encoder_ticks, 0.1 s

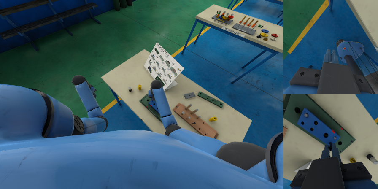R joints -25 13 91 0 -104 -168, 470 -30 105, 0 0 -100, -23 97 0, 12. L joints 40 11 102 0 -112 -41, 395 479 145, 0 0 -100, -2 -100 0, 5. Torso joints 828. Base. Camera 94 11 875, 46 8 -88, 16 -99 0
1758,2192,3089,2047,862,137,12,2502,2168,3205,2047,770,1583,5,828,0,0,2048

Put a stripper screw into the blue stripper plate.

1758,2189,3065,2047,888,137,6,2502,2168,3205,2047,770,1583,8,828,0,0,2048
